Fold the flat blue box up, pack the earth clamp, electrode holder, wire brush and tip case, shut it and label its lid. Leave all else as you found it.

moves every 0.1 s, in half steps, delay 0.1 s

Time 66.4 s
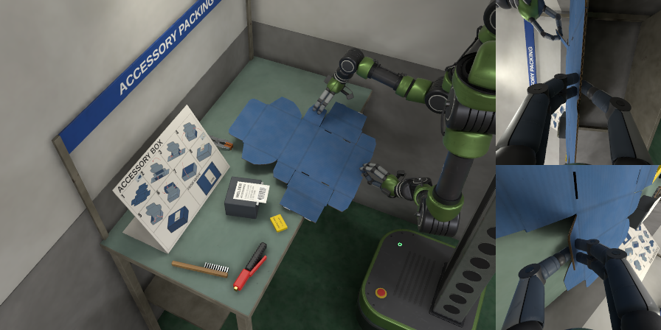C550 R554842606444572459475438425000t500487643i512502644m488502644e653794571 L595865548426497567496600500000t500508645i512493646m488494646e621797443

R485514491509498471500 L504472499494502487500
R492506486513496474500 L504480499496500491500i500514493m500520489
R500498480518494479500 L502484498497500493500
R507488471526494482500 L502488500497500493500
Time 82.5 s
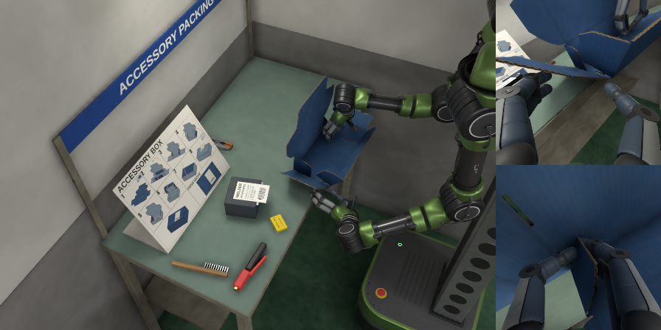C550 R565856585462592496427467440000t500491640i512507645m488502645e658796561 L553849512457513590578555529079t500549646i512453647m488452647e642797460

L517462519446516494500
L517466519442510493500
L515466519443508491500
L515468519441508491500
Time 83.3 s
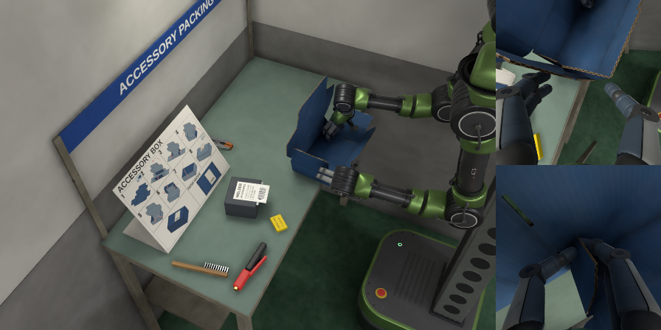C550 R565856585462592496427467440000t500491640i512507645m488502645e658796561 L560839519470568566582554481080t500549646i512451647m488452647e642797452

L504500566466520538500
L483508568466524530500i500501500
L469518567461522523500i500502500
L468528553455508512500
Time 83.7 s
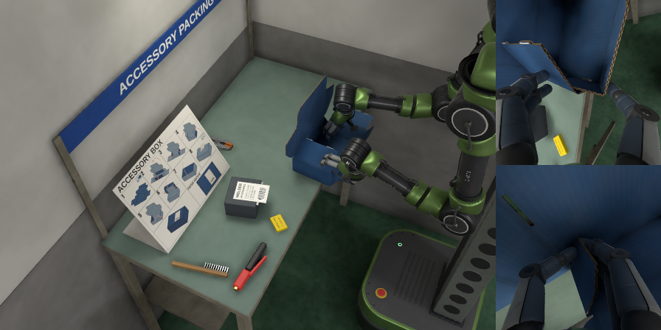C550 R565856585462592496427467440000t500491640i512507645m488502645e657796561 L560839529461574555566564461082t500550645i512450646m488452647e633798452

L475530538454496506500i500503500
L487524514463502503500
L497516495474522509500t500498500i500503501
L496514479481552523500i500503501
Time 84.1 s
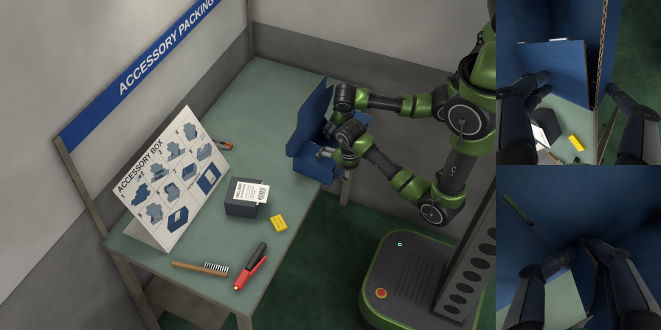C550 R565856585462592496427467440000t500491640i512507645m488502645e657796561 L557843534458583537562556445082t500550645i512451646m488452647e625798459

L487514469482576539500
L477514469486588552500i500506501
L467512471490592555500t500496500i500505500m500503500
L457508478496590542500t500494500i500507500m500505500
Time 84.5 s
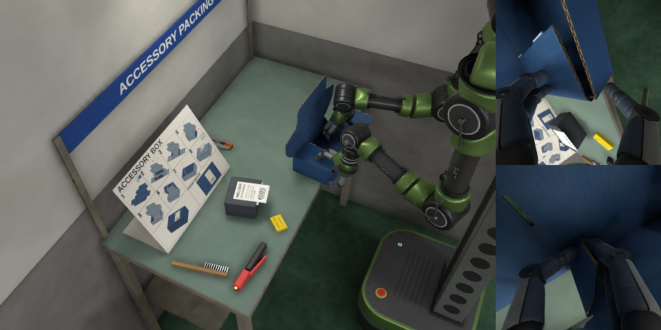C550 R565856585462592496427467440000t500491640i512507645m488502645e657796561 L554844530456576548519560423083t500549645i512447647m488452647e632798451

L453506481499590526500t500501500i500506500m500499500
L448504486498584510500i500508500m500498500
L447506488494574499500i500509500
L461508491487550492500i500510501
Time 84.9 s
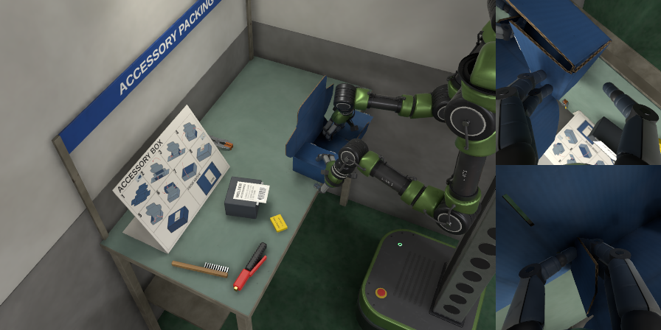C550 R565856585462592496427467440000t500491640i512507645m488502645e657796561 L547843528476571567470560426082t500548645i512446646m488452647e633798454

L479512492484524487500i500512501
L495516495482506487500i500513501
L499518494484500489500i500515501
L501516496i500517501
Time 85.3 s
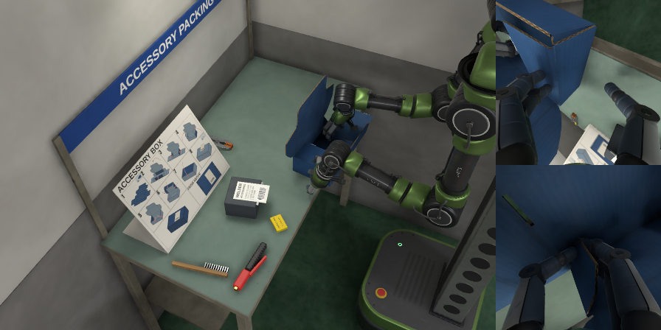C550 R565856585462592496427467440000t500491640i512507645m488502645e657796561 L544844527491576564462557427084t500549645i512444646m488452647e627798458

Li500519500
L499514496i500520500m500501500
L499514496496500497500i500521500
Li500522500m500502500
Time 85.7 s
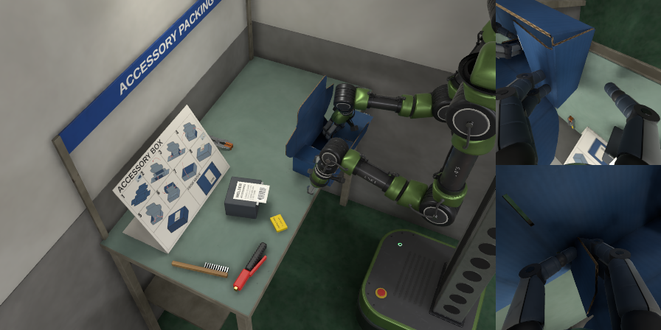C550 R565856585462592496427467440000t500491640i512507645m488502645e657796561 L544844527492578562463556426084t500549645i512445646m488451646e626798459

Li500521500
Li500521500
Lt500481500
Lt500486502i500520500
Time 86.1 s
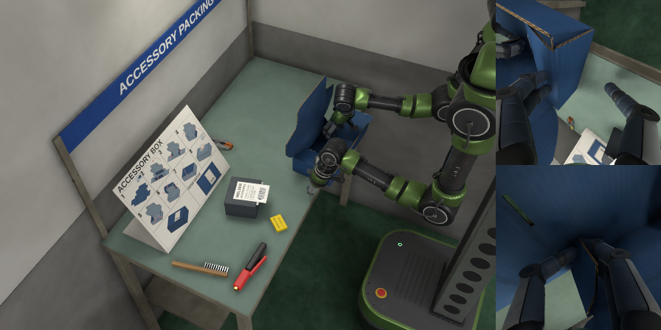C550 R565856585462592496427467440000t500491640i512507645m488502645e657796561 L544845527493578562464556426081t500549645i512449646m488452646e626798459

Lt500486502
Lt500488502
Lt500486501
Lt500485500
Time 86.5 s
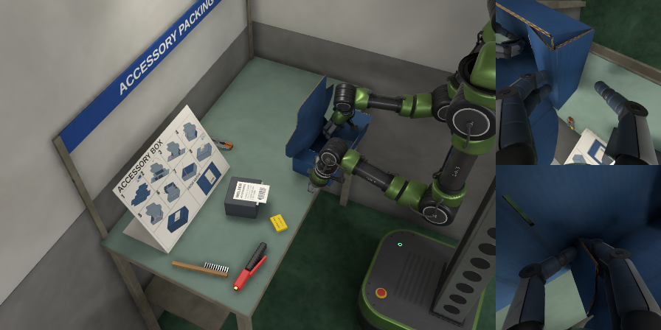C550 R565856585462592496427467440000t500491640i512507645m488502645e657796561 L544845527493578562464556425061t500529648i512450646m488452646e626798459

Lt500484498
Lt500487498
hold
Lt500496499
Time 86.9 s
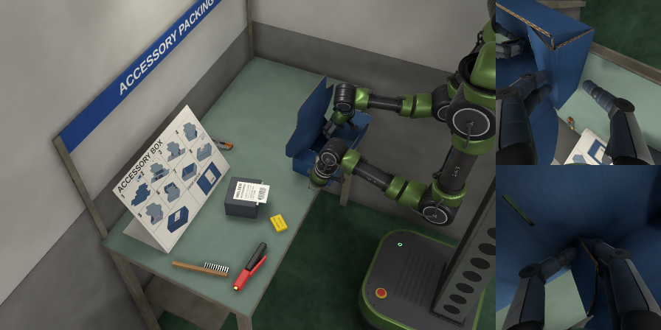C550 R565856585462592496427467440000t500491640i512507645m488502645e657796561 L544845527493578562464556425044t500512646i512450646m488452646e626798459

hold
hold
L502500509496520501500
L506490523495534505500
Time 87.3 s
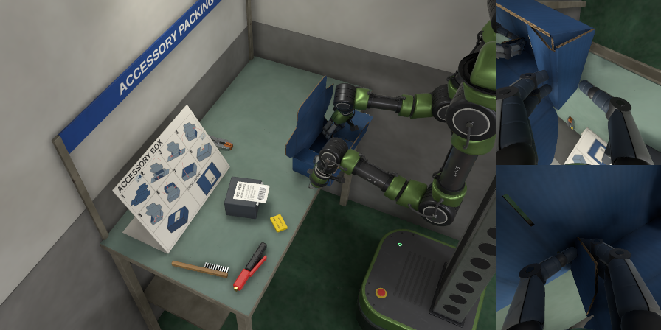C550 R565856585462592496427467440000t500491640i512507645m488502645e657796561 L544844527494578562462556426041t500509646i512451646m488452646e626798459

L516488534491532506500
L526496535487518506500
L525504529484504507500
L517508519482498507500
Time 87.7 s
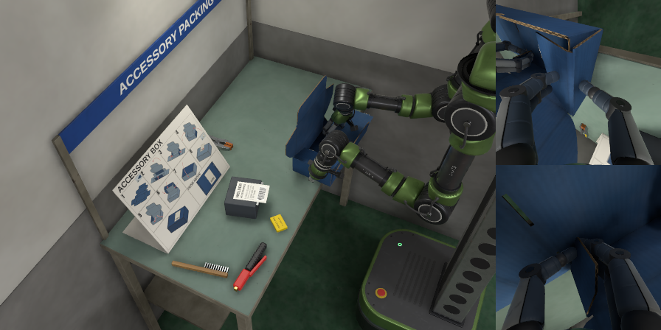C550 R565856585462592496427467440000t500491640i512507645m488502645e657796560 L547842532498582557450549428036t500512646i512466646m488453646e624798461

L512514514478494508500t500495498
R502524498 L508520512472492511500t500490497
R502512498 L504526511467492514500t500486495
R502500500 L501526508465492516500t500485495
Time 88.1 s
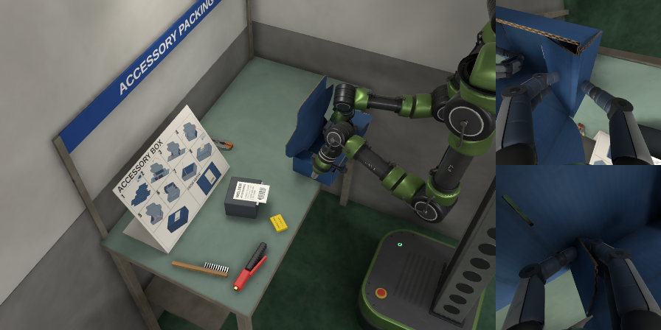C550 R565856585462593496427468440000t500491640i512506645m488502645e657796560 L547843533489589544451534420034t500510645i512466646m488453646e622798463

R502496500495498493500 L496528509467496514500t500485495
R500494500492500490500 L494532509469500513500t500488497
L490540508473502511500
L491544506480506510500
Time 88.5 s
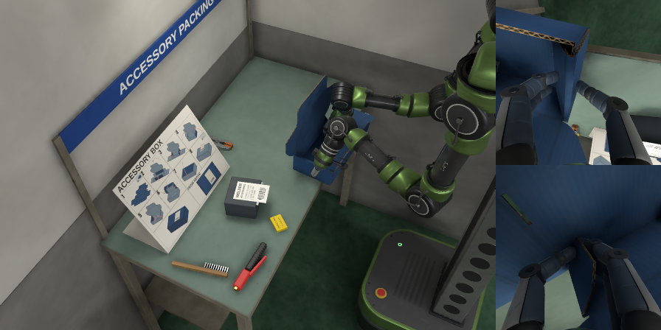C550 R565855586467594494425469441000t500489641i512506647m488501644e655796561 L546847534481594527450515415026t500502644i512465646m488453646e619798467

R500498498498498500500 L489546504487506506500
L491544502493506503500
Rt500514494i500482491m500490495 L494534501498504500500t500514503
L496522499
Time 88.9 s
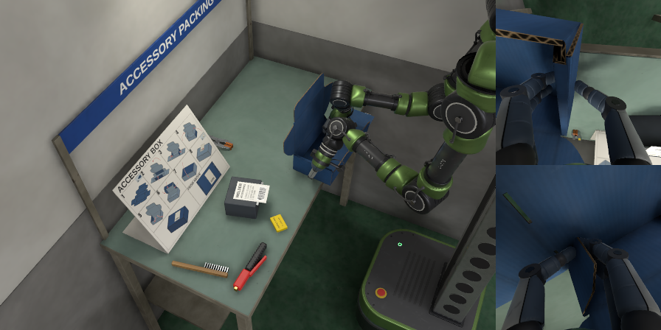C550 R565854586467594493425469441000t500489641i512506647m488501645e655795561 L544852535479595523447508416028t500503644i512464646m488453646e618798469

R501502496 Lt500514502
Lt500505501
Ri500483491m500488493 Lt500497500
Lt500494499
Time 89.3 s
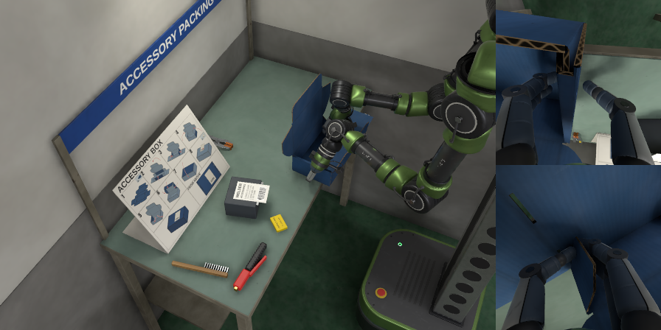C550 R565854585467594493425469441000t500490641i512505646m488502645e655795561 L543854535480595523446509416038t500515647i512467646m488453646e618798469

Lt500489496i500507500m500514500
Li500508502m500509503
Lm500511501
Lt500491496m500511500
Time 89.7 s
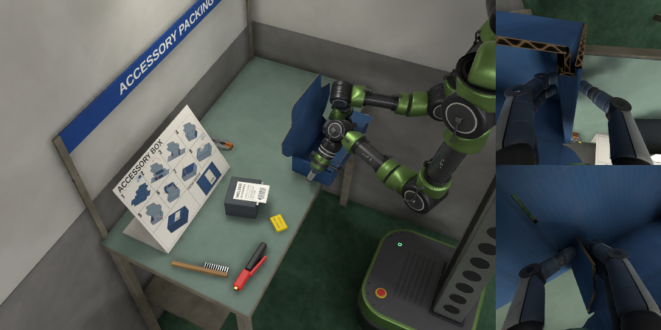C550 R565854585467594493425469441000t500490641i512505646m488502645e655795561 L543854535480595523447509416026t500508644i512468648m488462648e618798469

Lt500487494m500513499
Lt500484493m500512500
Lt500482492m500511500
Lt500482490m500512499
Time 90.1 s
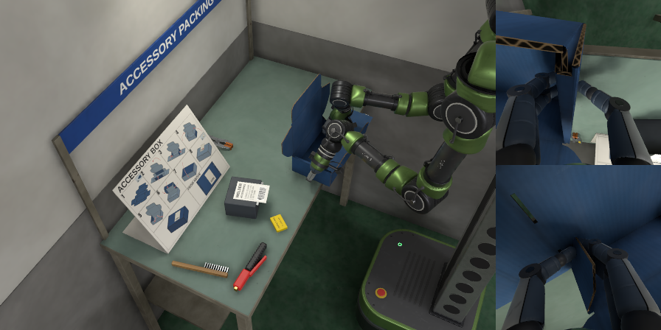C550 R565854585467594493425469441000t500490641i512505646m488502645e655795561 L543854534480595523447509416021t500505644i512467649m488468649e618798469

Lt500481488m500513498
hold
hold
L500500498t500496498i500513496m500512496
L499500496t500488494i500520494m500519494
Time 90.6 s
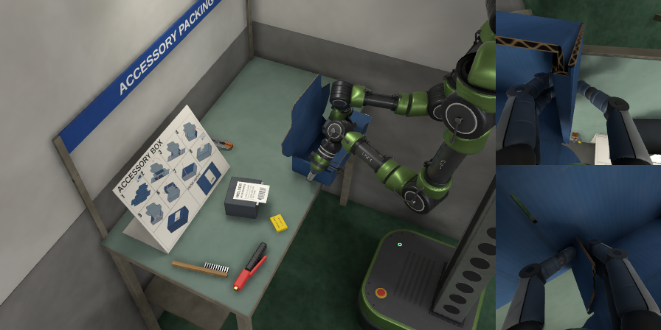C550 R565854585467594493425469441000t500490641i512505646m488502645e655795561 L543854534480595523446509416020t500505644i512467648m488468648e618798468

L496498491t500481489i500525492m500525492
L494498489t500480488i500521494m500521494
Li500517496
Lt500485491i500510498
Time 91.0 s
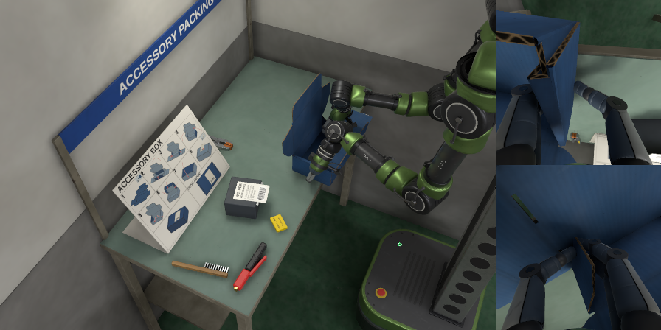C550 R565854585467594493425469441000t500490641i512505646m488502645e655795561 L542854533480595523446509416004t500499641i512479645m488478645e618798468

Ri500485492
Li500511497
Lm500514496
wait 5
L500498498
L501496496
hold
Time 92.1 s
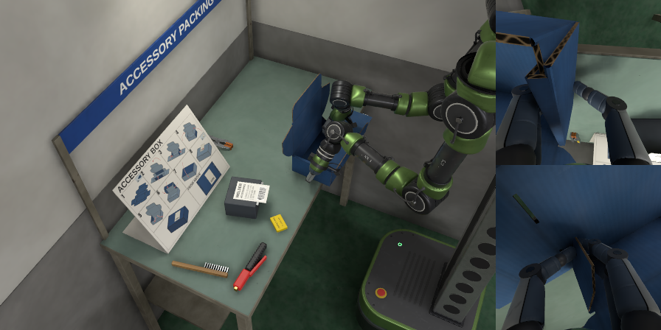C550 R565854585467594493425469441000t500490641i512504646m488502645e655795561 L542854533480595523446509416004t500499641i512478646m488478646e618798468

L501498496
hold
hold
L504498503t500492496i500506499m500507498
L507498507t500501500i500501500m500501500
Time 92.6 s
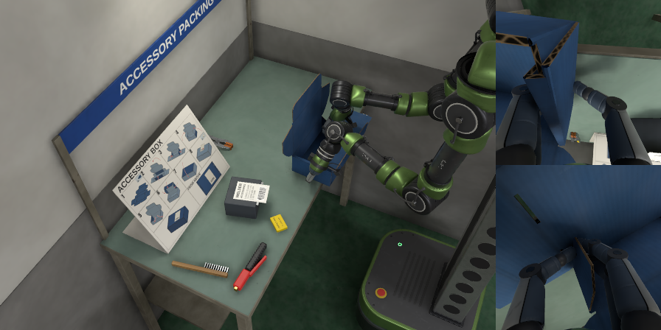C550 R565854585467594493425469441000t500490641i512504646m488503645e655795561 L542854532480595523446509416004t500499641i512478646m488478646e618798468

L510496512t500501500i500499500m500498500
L512490514t500502499i500497500m500497500
L508450512502500498500t500501499i500495500m500496500
L504408509505502497500i500498500m500498500
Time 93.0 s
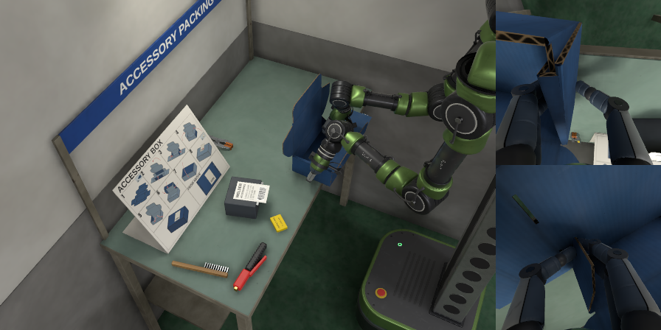C550 R565854585467594493425469441000t500490641i512505646m488502645e655795561 L543853534480595522447508416011t500505643i512477646m488476646e618798468

L503382507511504494500t500498498i500501500m500501500
L505386507516506491500t500497498i500505500m500504500
L507410507528510483500i500506500m500506500
Rt500514494i500486493 L510438512537514476500t500496498i500506500m500506500
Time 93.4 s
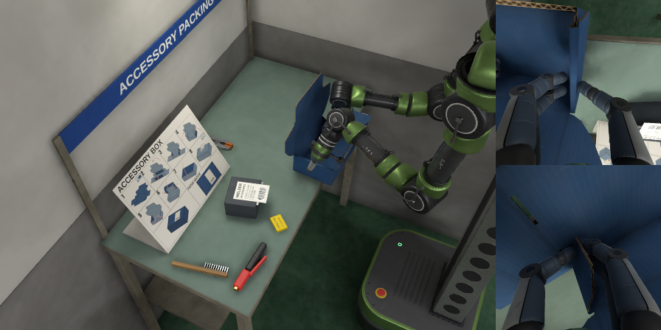C550 R565854585467594493425469441000t500490641i512504646m488503645e655795561 L544835535484594529445516418011t500505642i512478646m488477646e617798469

L516466521544516474500t500510502i500503500m500503500
L522486533546518472500t500515503i500500501
L528502544548518472500t500515504m500500501
L532516549546516472500t500509502
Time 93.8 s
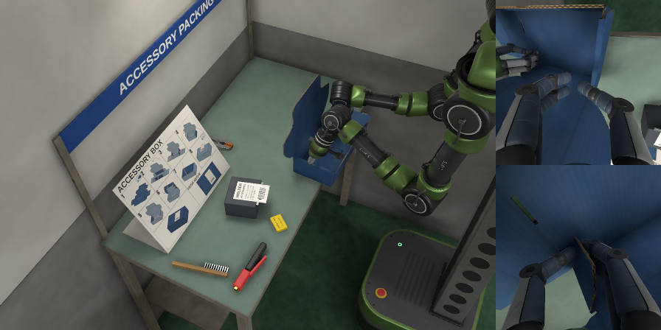C550 R565854585467594493425469441000t500490641i512505646m488503645e655795561 L547829540502585553443544431016t500514644i512481646m488481646e617798466

L528528538532510480500t500505501
L518536522m500499500
L509536508
L504534503
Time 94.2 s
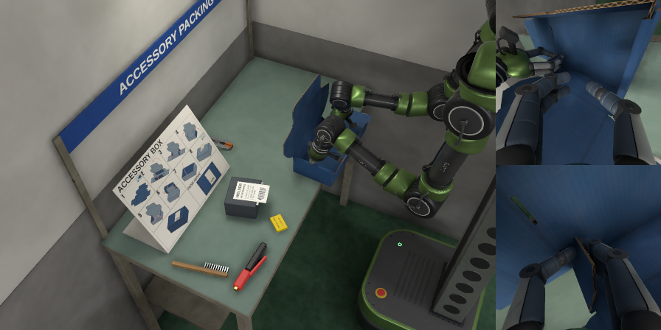C550 R565854585467594493425469441000t500490641i512505646m488503645e655795561 L551834546514573567445562444023t500521645i512480647m488480647e618798465

L500528500
L500526498
L502528498t500503501
L502530500t500506502
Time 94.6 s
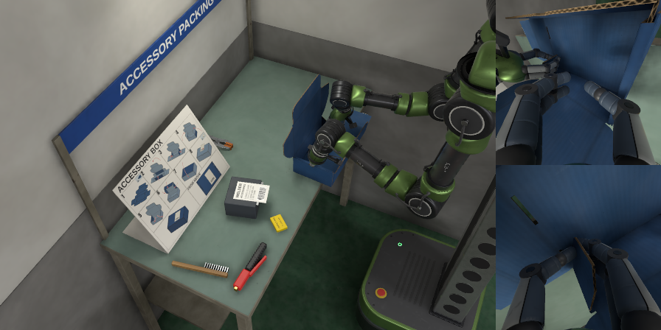C550 R565854585467594493425469441000t500490641i512505646m488503645e655795561 L551837547513574566444561443019t500516644i512480647m488480647e619798465

Lt500508503
Lt500511503
Lt500513504
Lt500514504
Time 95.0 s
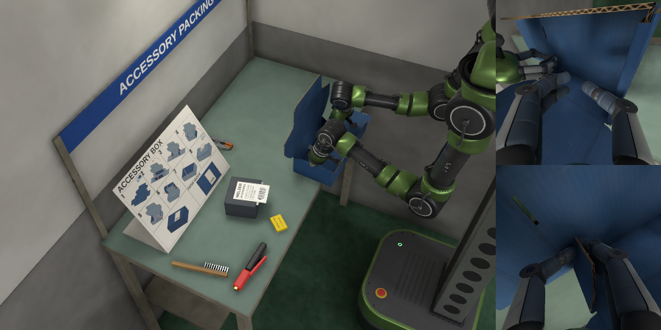C550 R565855585467594493426469441000t500490641i512505646m488503645e655795561 L551837547511575565443559442017t500514644i512480647m488480647e619798465

Rm500486492 Lt500516504
Lt500516503
L504526501t500516503
L502528498t500517502
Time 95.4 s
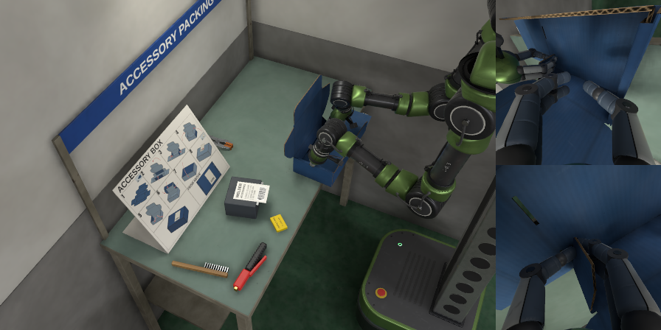C550 R565855585467594493426469441000t500490641i512505646m488503645e655795561 L551837547511575565443558442020t500517645i512480647m488480647e619798465

L502530498t500517502
Lt500517502
Lt500518503
hold
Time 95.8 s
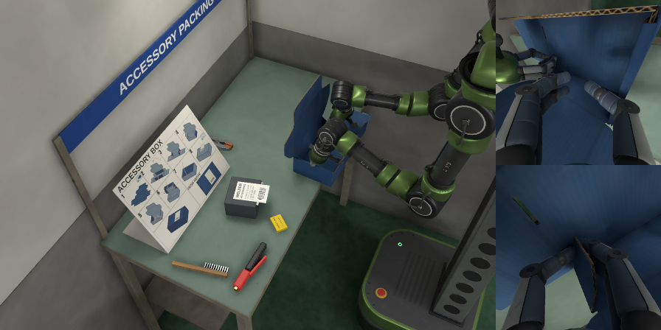C550 R566855585467594493426469441000t500490641i512504646m488503645e655795561 L551837547511576564443558442021t500518645i512480647m488480647e619798465

Lt500518503
Lt500519502
L500526498508500491500t500505502i500505500m500504500
Rt500514493i500487494m500485492 L504502501503492493500t500498501m500505500
L507478505501480492500t500496501i500506500m500505500
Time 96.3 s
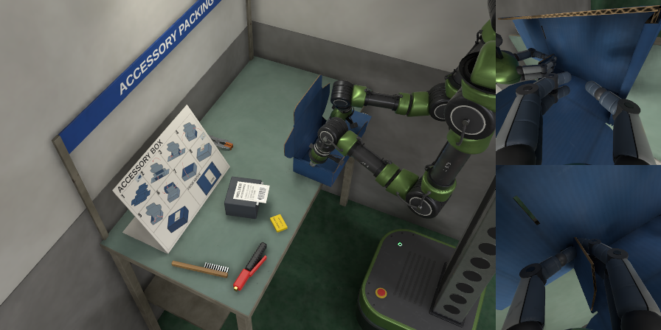C550 R565855585467594493426469441000t500490641i512505646m488503645e655795561 L551837547510576564444557440018t500518646i512483647m488482647e619798465

L510466510500462490500t500495500i500506500m500505500
L510460512499446492500t500494500i500506500m500505500
L510476510498434489500t500494500i500506500m500505500
L510490510498426487500t500494500i500506500m500505500
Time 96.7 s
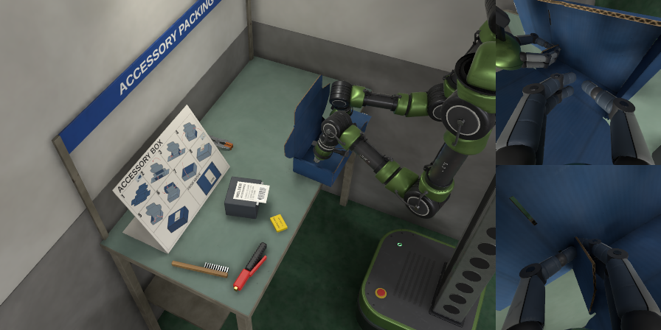C550 R565855585467594493425469441000t500490641i512505646m488503645e655796561 L552833549496577564466559427006t500512646i512490647m488488647e619798465

L506500509495424483500t500494500i500506500m500505500
L505506507494422479500t500495500m500505500
L501520504499422473500m500505500
L500536502505422471500t500494497i500505498m500504498
